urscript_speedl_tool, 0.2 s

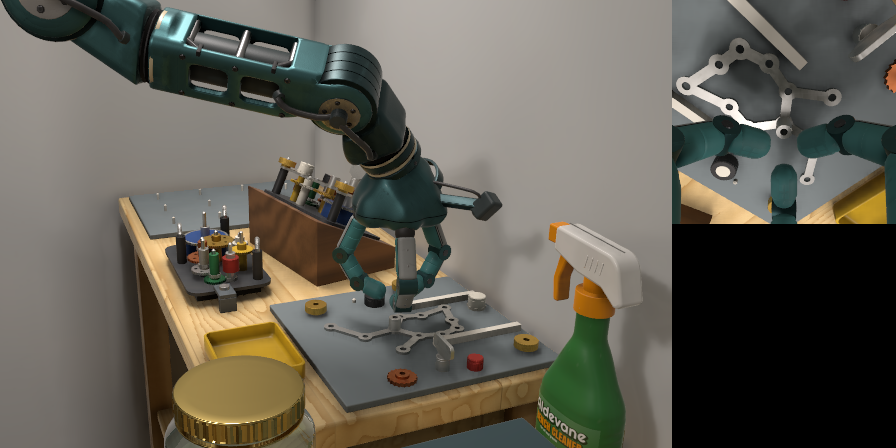R 66 336 729, 0 100 0, -81 0 -58, 22, tips 0 -19 136, 16 10 136, -16 9 136. Base. Camera 379, 0 32 95, 100 -1 0

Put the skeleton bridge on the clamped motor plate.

speedl(in_tool([0.000, 0.003, 0.073, 0.02, 0.00, -0.02]), a=5)
rq_move(225)
set_thumb([0.000, 0.000, 0.000])
set_index([0.000, 0.000, 0.000])
set_middle([0.000, 0.000, 0.000])
set_base([0.000, 0.000, 0.00])
